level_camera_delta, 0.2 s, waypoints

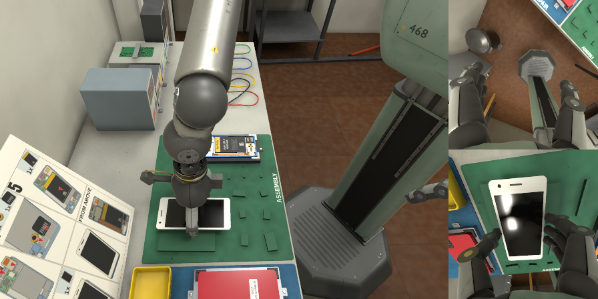R -46 571 307, 0 100 1, 0 -1 100, 73, tips 0 -47 145, 23 43 146, 0 43 147, -23 43 147. L 343 370 167, 0 100 0, -57 0 82, 126, tips 0 76 145, 23 -74 147, 0 -74 147, -23 -74 147. Base. Camera 625, 2 76 65, 100 -3 0

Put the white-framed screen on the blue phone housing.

R544500627500501499486t500505500i500498500m500498500r500497500 L500500500500500500500 B500500500
